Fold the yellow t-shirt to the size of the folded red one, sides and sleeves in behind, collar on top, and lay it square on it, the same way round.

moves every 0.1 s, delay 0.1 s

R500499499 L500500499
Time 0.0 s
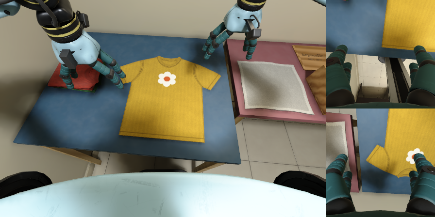C562 R546582343500600500400500499112t519434631i519566631m481566631r481434631e599537289 L451579312500600500600500501112t519566631i519434631m481434631r481566631e384536278 E500562

hold
B502499498
L500499499 B504498495
B505497493
B506496492
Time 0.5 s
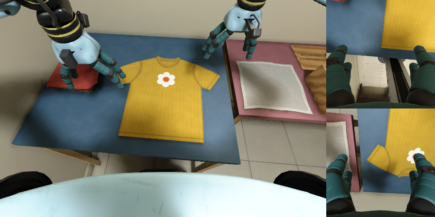C562 R546582343500600500400500499112t519434631i519566631m481566631r481434631e599537290 L451580313500600500600500501112t519566631i519434631m481434631r481566631e384536278 E500562

B507495491
B508495490
B509495489
R500500499 B509495489
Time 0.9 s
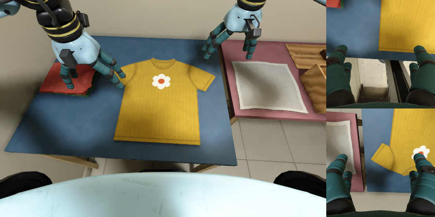C562 R552578342500600500400500500112t519434631i519566631m481566631r481434631e604534288 L457576312500600500600500500112t519566631i519434631m481434631r481566631e389533278 E500562

B509495489
B508495490
B507496492
B505497493
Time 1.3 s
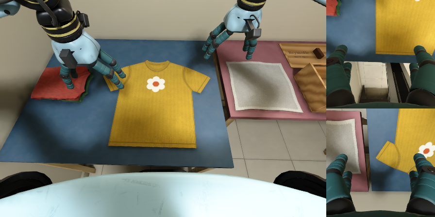C562 R549578340500600500400500501112t519434631i519566631m481566631r481434631e601533285 L454575311500600500600500499112t519566631i519434631m481434631r481566631e386532277 E500562

B504498495
hold
hold
hold
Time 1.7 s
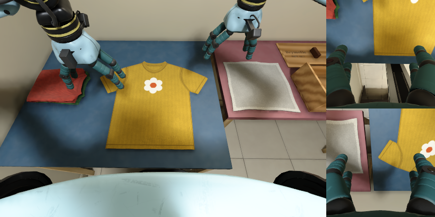C562 R548578343500600500400500499112t519434631i519566631m481566631r481434631e602534289 L453576313500600500600500501112t519566631i519434631m481434631r481566631e386533278 E500562

hold
hold
hold
hold
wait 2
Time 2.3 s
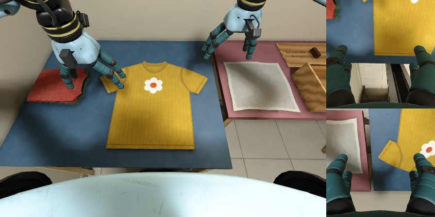C562 R548578343500600500400500499112t519434631i519566631m481566631r481434631e602534289 L453576313500600500600500501112t519566631i519434631m481434631r481566631e386533278 E500562

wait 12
B500500496
B500500483
B500500467
B500500458
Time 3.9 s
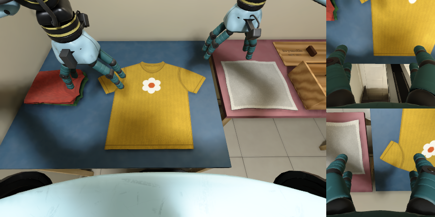C562 R548578344500600500400500499112t519434631i519566631m481566631r481434631e602534290 L454576313500600500600500501112t519566631i519434631m481434631r481566631e387533278 E500562

B500500464
B500500481
hold
hold
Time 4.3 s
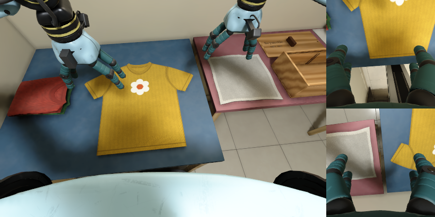C562 R551582342500600500400500499112t519434631i519566631m481566631r481434631e604537288 L456579312500600500600500500112t519566631i519434631m481434631r481566631e389536278 E500562

hold
hold
hold
hold
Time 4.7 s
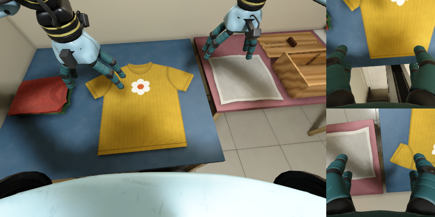C562 R550579345500600500400500500112t519434631i519566631m481566631r481434631e603535290 L455577315500600500600500500112t519566631i519434631m481434631r481566631e388534281 E500562

hold
R494501495t500504500i500496500m500496500r500504500 L499501509t500495500i500505500m500505500r500495500
R489503492t500512500i500488500m500488500r500512500 L498503519t500488500i500512500m500512500r500488500
R484505488500499500500t500512500 L497506529500499500500t500488500i500512500m500512500r500488500
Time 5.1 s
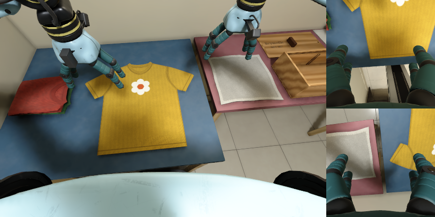C562 R549579344500600500400500500111t519436631i519564631m481564631r481436631e603535291 L455577316500600500600500500111t519563631i519436631m481436631r481564631e388534281 E500562

R481506486t500511500i500489500m500489500r500511500 L497507534t500489500i500511500m500511500r500489500
R477507484t500511499i500490499m500490499r500510499 L496509538t500489500i500511500m500511500r500489500
R475508482500499500500t500511500i500489500m500489500r500511500 L496510541501499500500t500489500i500511500m500511500r500489500
R472509480t500511500i500489500m500489500r500511500 L495511543t500489500i500511500m500511500r500489500
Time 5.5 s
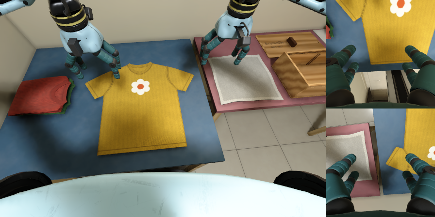C562 R543581340500600500400500499082t519452631i519550631m481550631r481450631e602535291 L454579327500600499600500501082t519548631i519450631m481450631r481550631e390535285 E500562

R471510479500498500500t500512500i500488500m500488500r500512500 L495513545501499500500t500489500i500511500m500511500r500489500
R469511478t500512500i500489500m500489500r500511500 L495514546501498500500t500489500i500511500m500511500r500489500
R468512476500498501500t500512500i500489500m500489500r500511500 L496516546t500489500i500511500m500511500r500489500
R466513475t500507500i500488500m500488500r500512500 L496517545t500490500i500512500m500512500r500488500e521503518
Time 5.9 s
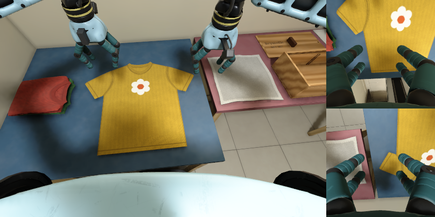C562 R535584335501600500400501498058t519464631i519539631m481539631r481461631e599535294 L453582339500600499600500502059t519536631i519461631m481461631r481539631e395536290 E500562

R465514474t500505500i500494500m500494500r500506500 L496519544501499500500t500495500i500506500m500506500r500494500
R464514473500499501500t500504500i500495500m500495500r500505500 L495520542502498501500t500496500i500505500m500505500r500495500
R464515473500498500500t500504499i500495499m500495499r500505499 L496522540t500496499i500505499m500505499r500495499
R463515472t500511497i500484496m500484496r500516496 L496523537t500491498i500513497m500513497r500487497
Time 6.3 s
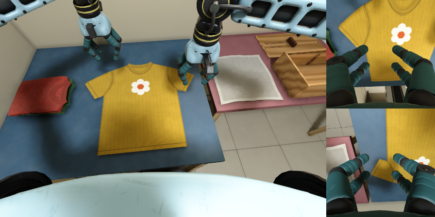C562 R523589327500600500400500497040t519473631i519529631m481529631r481471631e595536297 L451589355500600499600500504040t519527631i519471632m481471632r481529632e402538296 E500562

R463516472500498500500t500504499i500494499m500494499r500506499 L497524534501498500500t500497499i500505499m500505499r500495499
R464516472500498501500t500498501i500501501m500501501r500499501e472502513 L497525530t500502500i500499500m500499500r500501500
R463516472499498501500e469478508 L497526527501498500500
R464516472499498501500i500505501m500505501r500495501e460449500 L498527523t500503501
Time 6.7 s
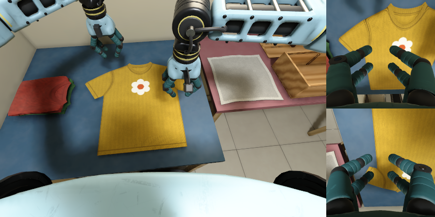C562 R512594318501600501400501494030t519477631i519523631m481523631r481477631e587536301 L450597366500600499600500506032t519524630i519476630m481476630r481524630e409541300 E500562

R466516473e452431491 L498526520
R469515475500499500500e447432485 L499526516502499500500
R472515477e446444483 L499526513501498500500
R473514479e448458483 L499526510
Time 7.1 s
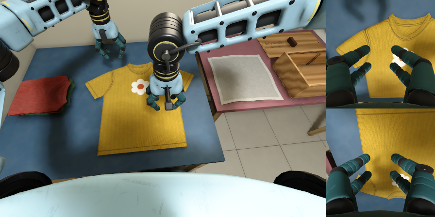C562 R500599310501600500400501492036t519474631i519526631m481526631r481474631e573520300 L450605372500600499600500507036t519526631i519474631m481474631r481526631e415545303 E500562

R475514481500499501500e452469484 L500524508
R476513482e456478485 L500523505501499500500
R478512483e461485486 L500521503
R480510484e466490488 L500519501501499500500
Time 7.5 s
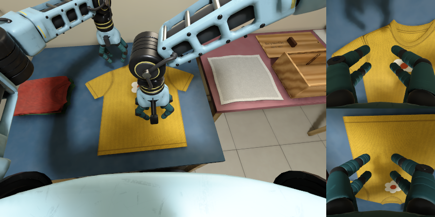C562 R492604304500600500400500491036t519474631i519526631m481526631r481474631e557508295 L450613375500600499600500508036t519526631i519474631m481474631r481526631e419549305 E500562

R483509485e471494490 L501516501
R489506489 L501511500
hold
R498501497 L501502499
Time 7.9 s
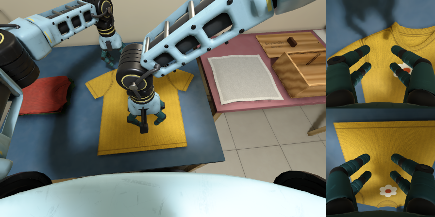C562 R487606300500600500400500491036t519474631i519526631m481526631r481474631e548505292 L450617376500600500600500509036t519526631i519474631m481474631r481526631e421552305 E500562

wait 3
R501500499
hold
R502500498 L501498497
hold
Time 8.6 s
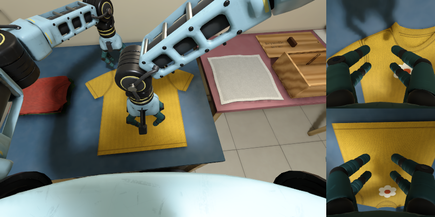C562 R487607300500600500400500491036t519474631i519526631m481526631r481474631e547505291 L450618376500600500600500509036t519526631i519474631m481474631r481526631e420552305 E500562

hold
hold
hold
R499499499500496500500
R497499499500492500500 L501500499
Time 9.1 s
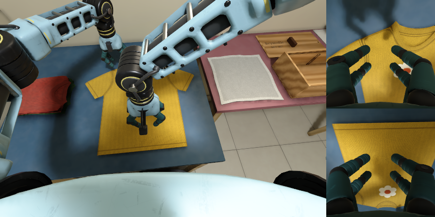C562 R487607300500600500400500491036t519474631i519526631m481526631r481474631e547505291 L450618375500600500600500509036t519526631i519474631m481474631r481526631e420552305 E500562

R495499498500489500500
R494500498501488500500 L501501499
R493500498501487500500 L501501499
R493500498501486500500 L501501499
